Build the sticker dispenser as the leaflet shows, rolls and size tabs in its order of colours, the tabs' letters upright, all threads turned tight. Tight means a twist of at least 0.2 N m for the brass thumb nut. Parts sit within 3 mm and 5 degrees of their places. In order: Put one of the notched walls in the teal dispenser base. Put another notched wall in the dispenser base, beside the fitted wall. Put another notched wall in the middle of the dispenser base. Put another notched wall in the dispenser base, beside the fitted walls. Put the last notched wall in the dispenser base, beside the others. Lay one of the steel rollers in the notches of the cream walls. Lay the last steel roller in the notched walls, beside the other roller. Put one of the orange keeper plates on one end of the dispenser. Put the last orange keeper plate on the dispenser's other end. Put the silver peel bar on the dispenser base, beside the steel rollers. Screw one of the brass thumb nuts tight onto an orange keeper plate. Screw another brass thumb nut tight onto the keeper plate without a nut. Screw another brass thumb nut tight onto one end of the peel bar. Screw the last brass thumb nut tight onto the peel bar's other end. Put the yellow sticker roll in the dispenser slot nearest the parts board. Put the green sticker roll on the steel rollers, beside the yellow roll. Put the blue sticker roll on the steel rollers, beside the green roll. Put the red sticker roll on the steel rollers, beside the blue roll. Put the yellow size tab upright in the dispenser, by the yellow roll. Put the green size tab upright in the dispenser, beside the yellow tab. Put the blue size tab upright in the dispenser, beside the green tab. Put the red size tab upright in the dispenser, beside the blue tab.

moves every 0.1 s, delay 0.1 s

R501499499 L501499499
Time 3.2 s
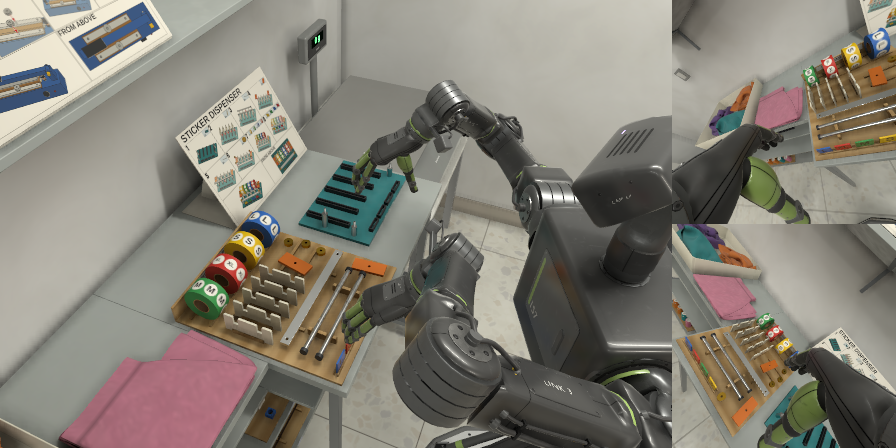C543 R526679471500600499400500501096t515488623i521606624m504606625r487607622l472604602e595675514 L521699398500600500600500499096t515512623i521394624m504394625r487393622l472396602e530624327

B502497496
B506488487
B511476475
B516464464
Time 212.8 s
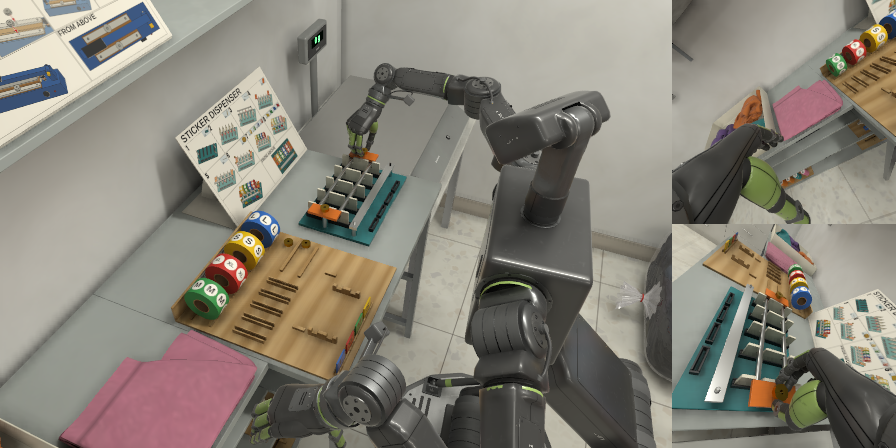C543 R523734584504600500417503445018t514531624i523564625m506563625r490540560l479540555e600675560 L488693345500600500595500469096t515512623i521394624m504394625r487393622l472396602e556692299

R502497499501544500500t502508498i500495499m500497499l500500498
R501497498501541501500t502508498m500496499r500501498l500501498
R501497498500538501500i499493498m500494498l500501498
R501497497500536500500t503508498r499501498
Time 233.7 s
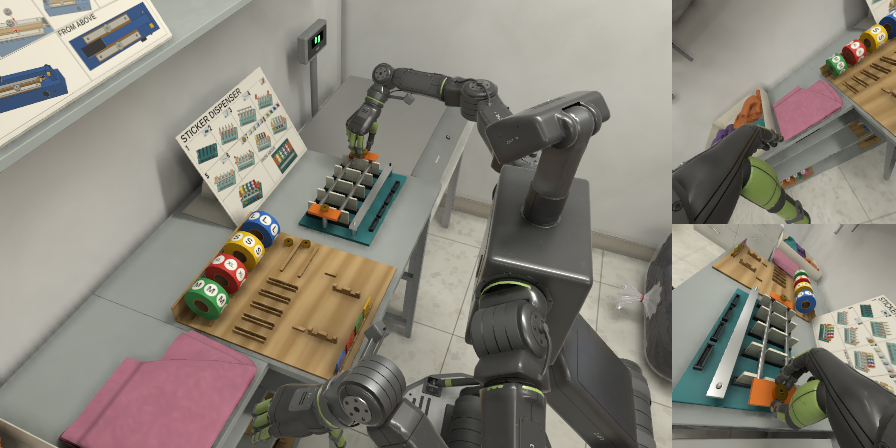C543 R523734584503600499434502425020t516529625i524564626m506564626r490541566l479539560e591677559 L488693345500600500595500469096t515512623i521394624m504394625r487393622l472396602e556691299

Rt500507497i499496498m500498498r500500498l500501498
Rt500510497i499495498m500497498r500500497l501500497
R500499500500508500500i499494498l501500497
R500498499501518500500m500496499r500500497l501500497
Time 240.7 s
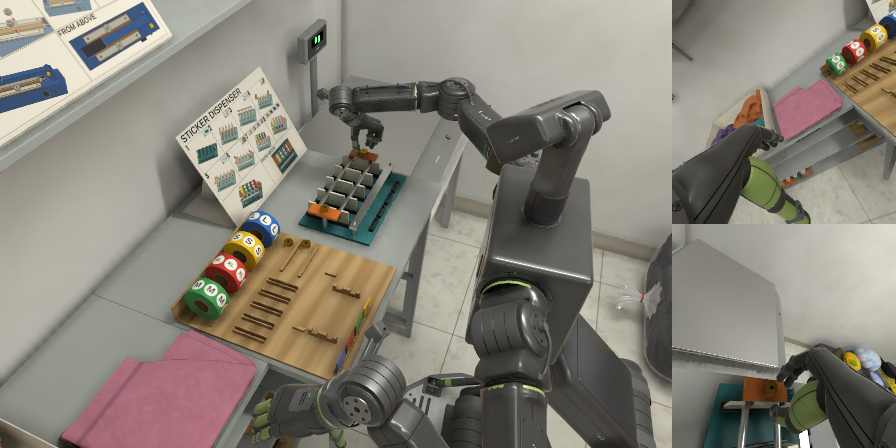C543 R520725578503600501574497567032t514523624i524570625m506570625r490540565l479539559e575670555 L488693345500600500595500469096t515512623i521394624m504394625r487393622l472396602e557691299

R480492456500488500500e485478491
R478498454500487500500e480479488
R478501455499487500500e478485487
R478500454499487500500e477488485
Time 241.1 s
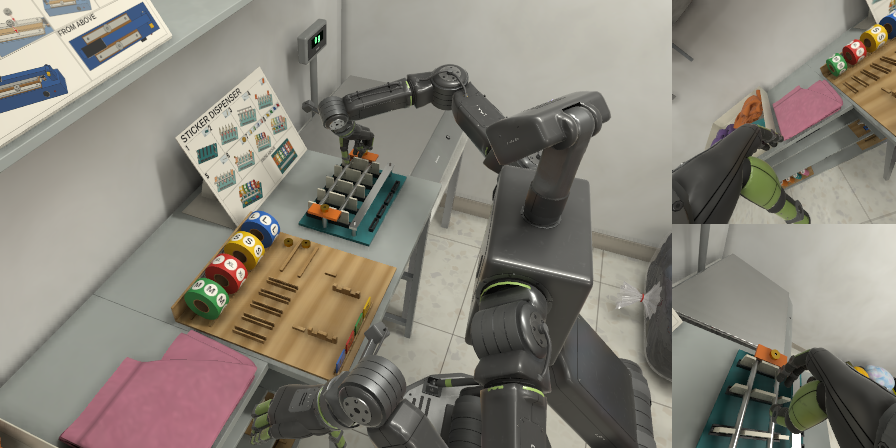C543 R510724558502600502560497580032t514523624i524570625m506571625r490540566l479539559e567662550 L488693345500600500595500469096t515512623i521394624m504394625r487393622l472396602e557691299

R479500454500487500500e476488483
R479500454500487500500e474491481
R479499455499487500500e475495481
R479500455499487500500e475498480
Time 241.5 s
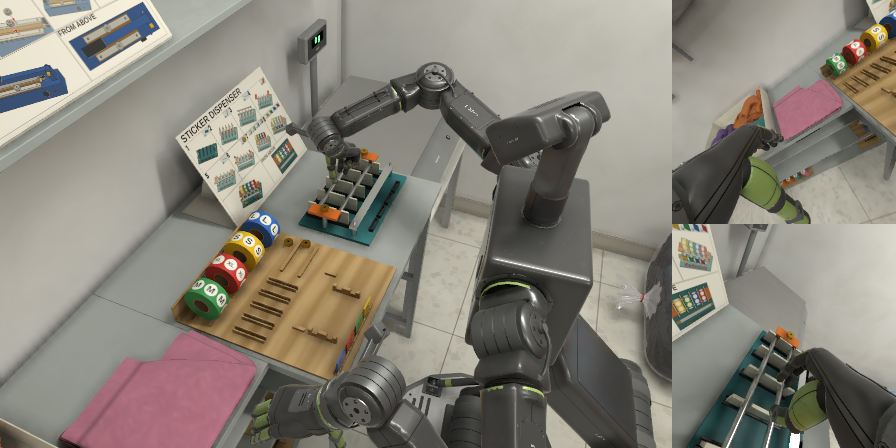C543 R500724538502600502542497590032t514523624i524570625m506571625r490540566l479539559e556658542 L488693345500600500595500469096t515512623i521394624m504394625r487393622l472396602e557691299

R479500455499487500500e475499478
R479501456499487501500e476499477
R479501456500487501500
R479504457500487500500
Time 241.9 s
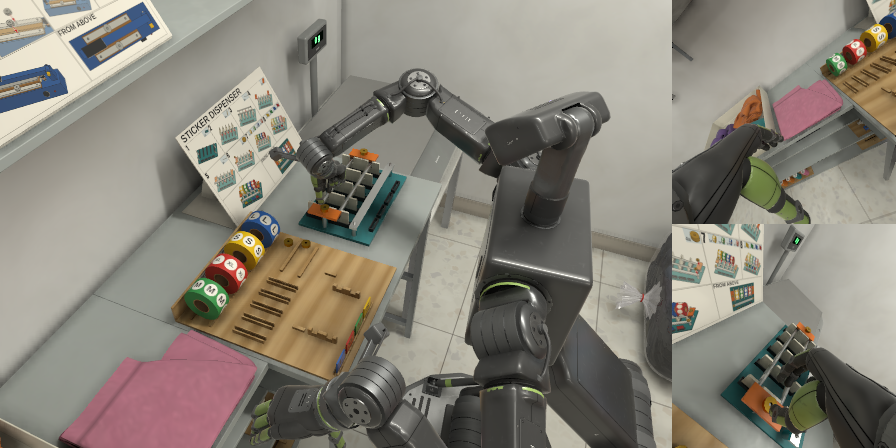C543 R490724518502600502523497597032t514523624i524570625m506571625r490540566l479539559e545657531 L488693345500600500595500469096t515512623i521394624m504394625r487393622l472396602e557691299

R480513458499488500500
R483524465499490501500
R488534475500493501500e483518480
R493535486500496501500e488518486
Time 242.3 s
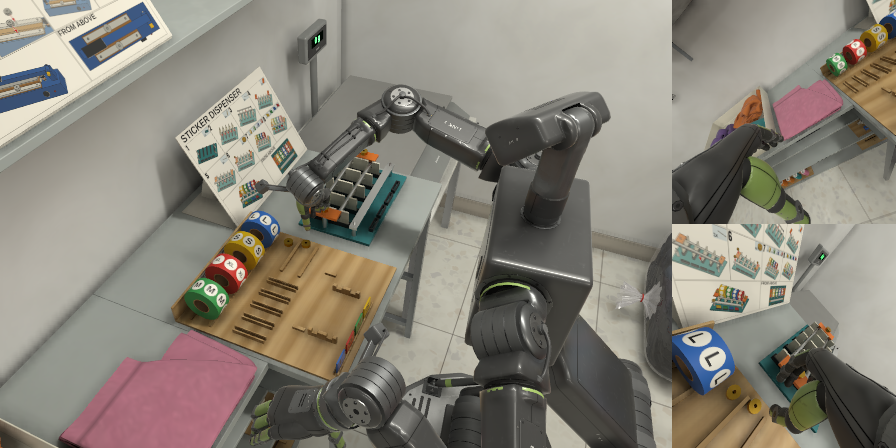C543 R481737501502600502508498600032t515523624i524570625m506571625r490540566l479539559e536663521 L488693345500600500595500469096t515512623i521394624m504394625r487393622l472396602e557691299

R498527494e493514492
R500516499499499500500
R501506500
R501501500500500501500
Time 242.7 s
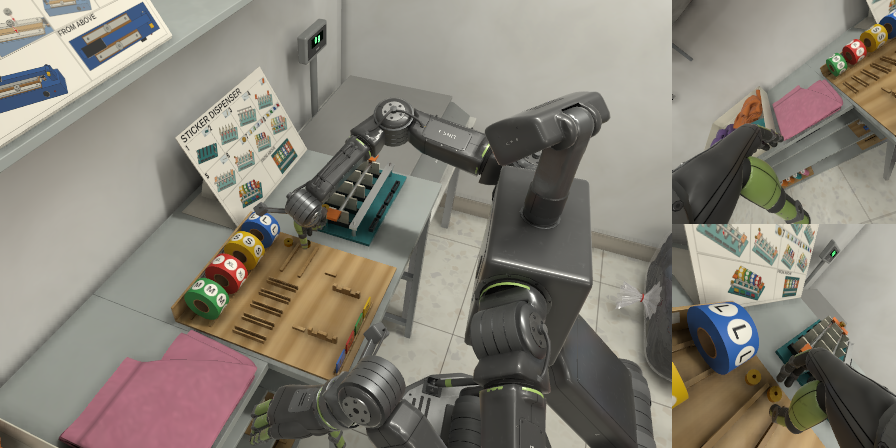C543 R481743500502600502506498600032t515523624i524570625m506571625r490540566l479539559e534668519 L488693345500600500595500469096t515512623i521394624m504394625r487393622l472396602e556691299

hold
hold
hold
R502504501
R502510502
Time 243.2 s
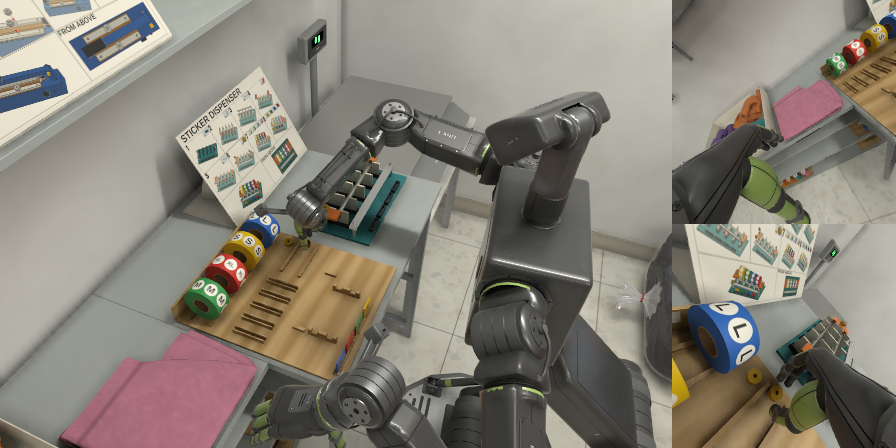C543 R481744500501600502506498600032t515523624i524570625m506571625r490540566l479539559e534668519 L488693345500600500595500469096t515512623i521394624m504394625r487393622l472396602e556691299

R502511502501500501500
R501509501
R501505500
hold
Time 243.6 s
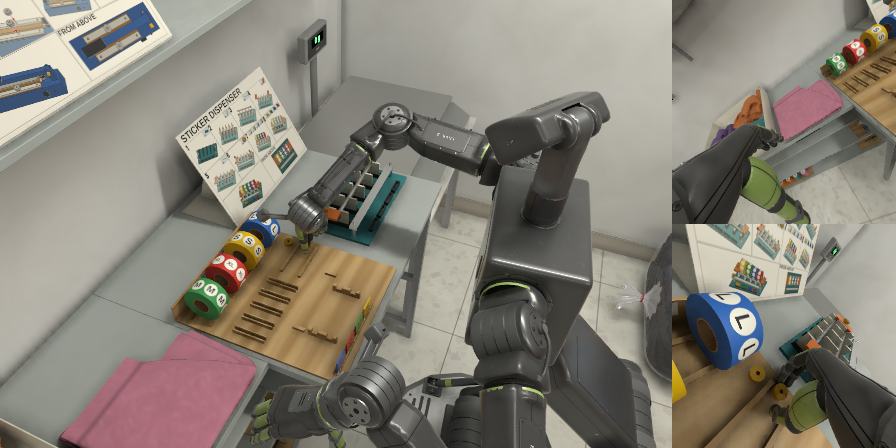C543 R481748500500600503506497600032t514524624i524570625m506571625r490540566l479539559e533671518 L488693345500600500595500469096t515512623i521394624m504394625r487393622l472396602e556691299

Rt501505500i500496500m500495500
hold
Rt501505500m500495500
Rt500506500i500496500m500495500
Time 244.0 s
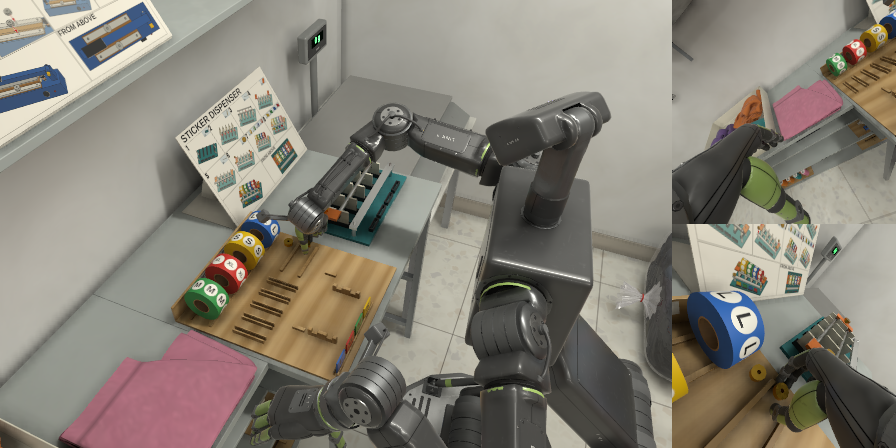C543 R481748500500600503506497600025t515526625i524566625m506566625r490540566l479539559e533671518 L488693345500600500595500469096t515512623i521394624m504394625r487393622l472396602e557691299

Rt500506500m500495500
Rt500506499i500496500m500495500
Rt500507499i500501500m500495500
Rt500504499i499500500m500499500
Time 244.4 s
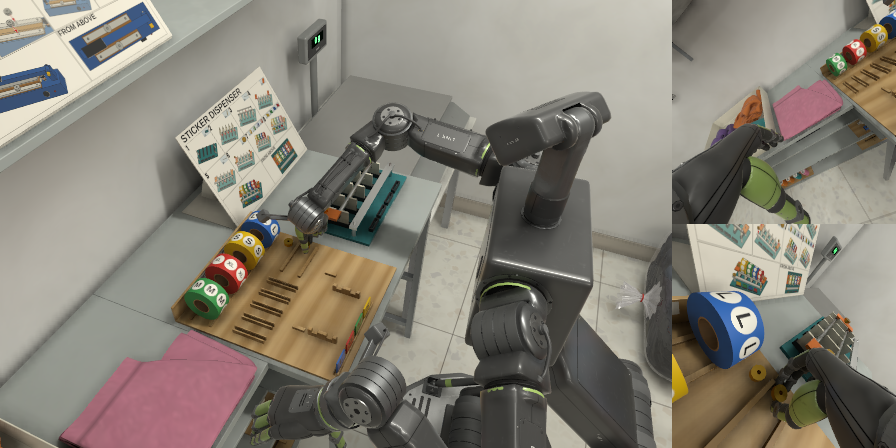C543 R481748500500600503506497600019t515529625i524564625m506561626r490540566l479539559e533671518 L488693345500600500595500469096t515512623i521394624m504394625r487393622l472396602e556691299

Rt501508498i499498499m500498498r500500499l500500499
Rt501511497i499496499m500496498r500500497l500500497
Ri500496499l501500497
Rr500500497
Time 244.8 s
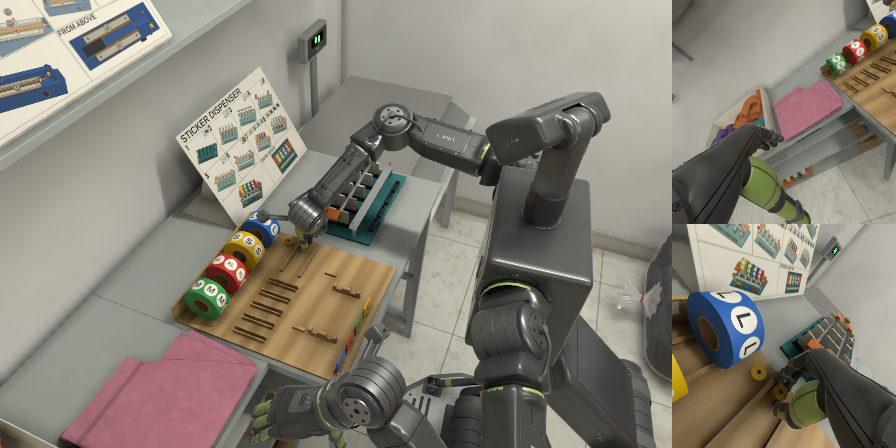C543 R481748500500600503506497600017t515530624i524564625m507561625r490540563l479539557e533671518 L488693345500600500595500469096t515512623i521394624m504394625r487393622l472396602e556691299

Rr500500497l501501497
Rt500509498
Rr500500497l500500498
R501499501r500500497l500500498
R501489501
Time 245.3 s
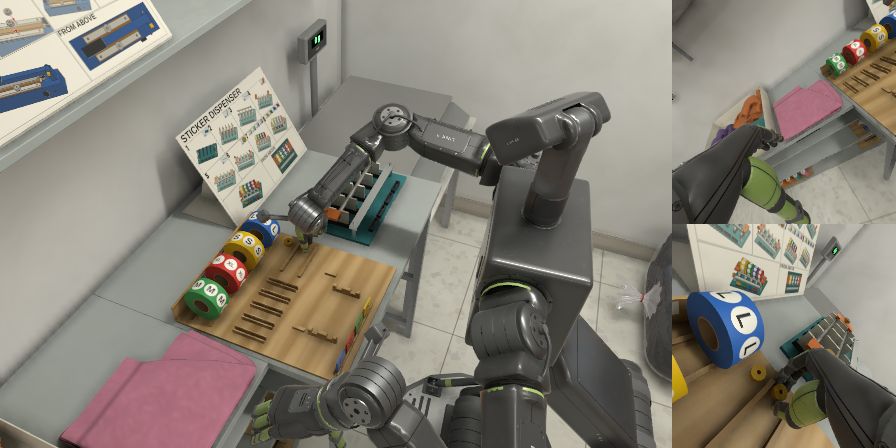C543 R481748500500600503506497600017t515530624i524564625m507561625r490540560l479539554e533671518 L488693345500600500595500469096t515512623i521394624m504394625r487393622l472396602e556691299

R502476502500499500500m499496498r500501497l500501498
R506462506500494500500
R510455511500488500500e519467520
R516459520500481500500
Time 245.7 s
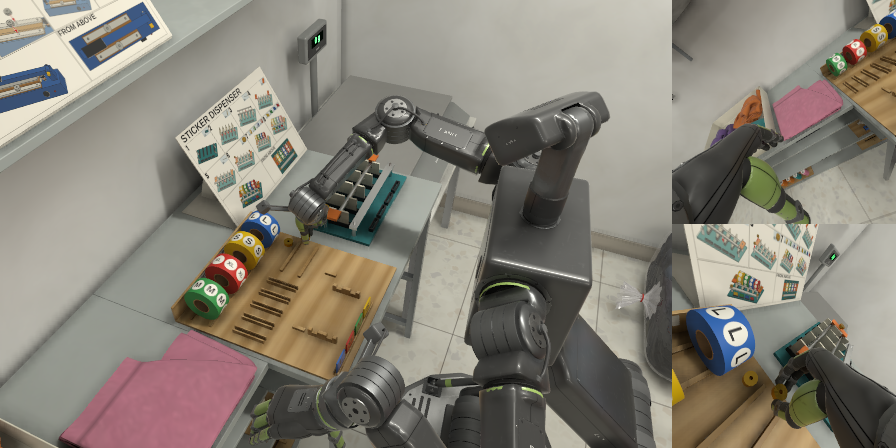C543 R482736502500600503500497600017t515531624i524564625m506561625r490541557l479540552e538661524 L488693345500600500595500469096t515512623i521394624m504394625r487393622l472396602e556691299

R522469527500473500500t501508498r499501499l500501499
R525481531499469500500
R525491531499469500500
R524497531500468500500e555501539
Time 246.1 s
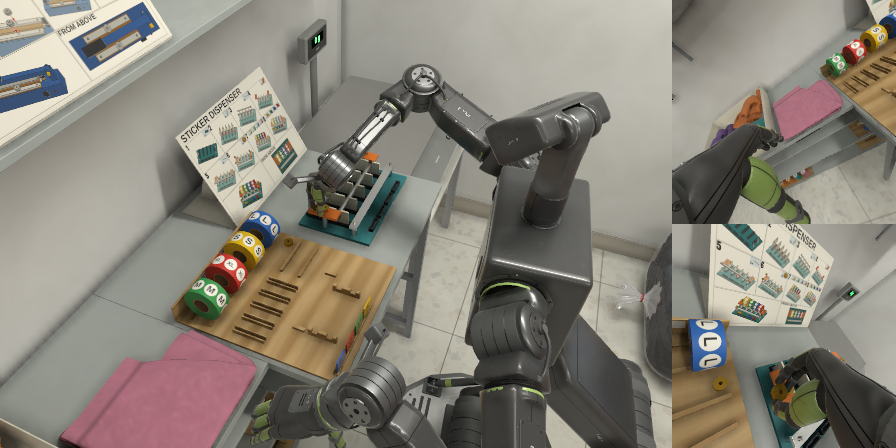C543 R493725515500600501454499589017t515531624i524564625m506561625r490542556l478541551e559655543 L488693345500600500595500469096t515512623i521394624m504394625r487393622l472396602e556691299

R524500530500468500500e560505535
R524500530500469500500e565512532
R524501531500469501500e567519526
R524501531500468501500e567522519
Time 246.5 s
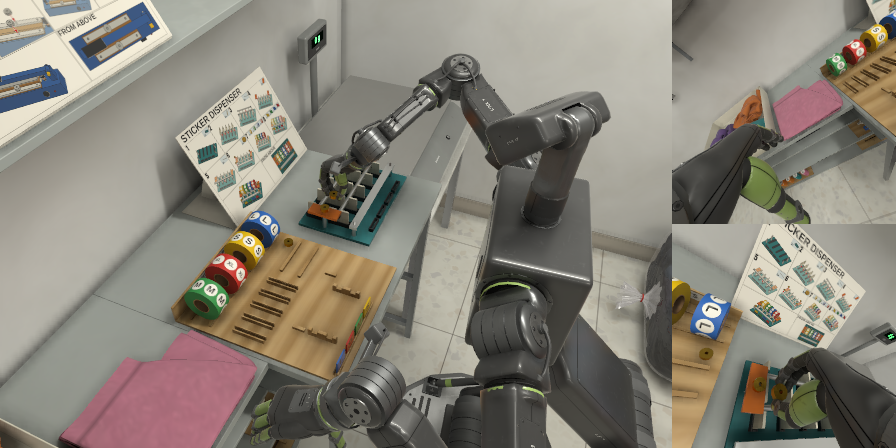C543 R502725526501600500422500562017t515531624i524564625m506561625r490542556l478541551e586660556 L488693345500600500595500469096t515512623i521394624m504394625r487393622l472396602e557691299

R525502531500468500500e564524512
R523501531500470500500e554523505
R521501530500471500500
R520501529501471500500
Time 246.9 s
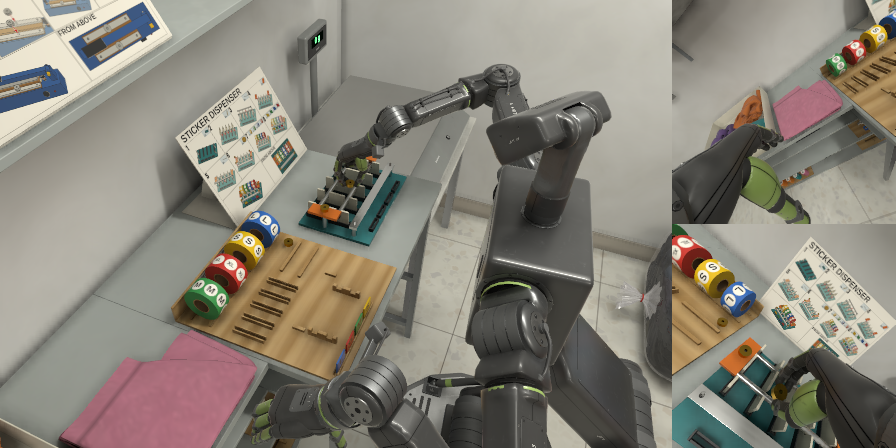C543 R515727541502600499401502514017t515531624i524564625m506561625r490542556l478541551e611670559 L488693345500600500595500469096t515512623i521394624m504394625r487393622l472396602e557691299

R521501529501471500500
R522502530501470500500
R522503530501470500500
R522503529500469500500
